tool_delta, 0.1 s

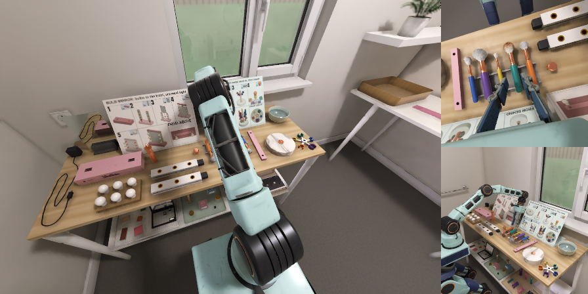R -22 522 599, 11 92 -37, -95 -1 -31, 35. Base. Head -18 47. Camera 624, 0 73 69, 100 0 0

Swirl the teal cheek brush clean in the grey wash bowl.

R496501516 B500500500 E501500
